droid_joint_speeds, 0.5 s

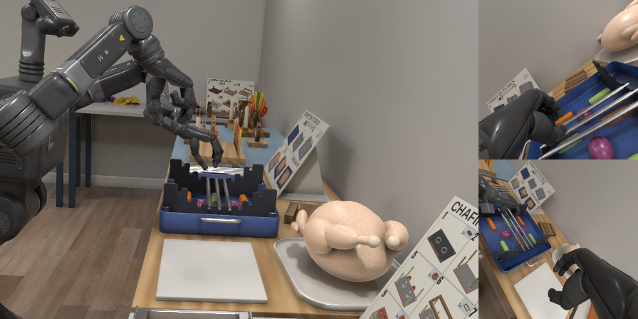R joints 112 67 -63 107 98 -93 19, 422 -294 1182, 0 0 -100, 90 43 0, 32, tips 15 23 124, 23 71 125, 7 70 126, -10 40 66, -21 39 60. L joints 121 25 -117 117 47 -73 106, 524 62 998, 32 2 -95, -95 -3 -32, 15, tips 15 -32 124, 21 -62 126, 4 -62 125, -12 -62 122, -28 -64 109. Torso joints 255. Base. Camera 488 -1456 1349, 8 97 -21, 99 -6 8

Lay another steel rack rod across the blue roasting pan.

[0.00, 0.00, 0.00, 0.00, 0.00, 0.00, 0.00, 0.66, 0.000, 0.000, 0.000, 0.000, 0.000, 0.000, 0.000, 0.000, 0.000, 0.000, 0.000, 0.000, 0.000, 0.000, 0.000, 0.11, 0.36, -0.03, -0.04, 0.36, -0.12, 0.06, 0.84, 0.000, 0.000, 0.000, 0.000, 0.000, 0.000, 0.000, 0.000, 0.000, 0.000, 0.000, 0.000, 0.000, 0.000, 0.000, 0.000, 0.000, 0.000, 0.000]
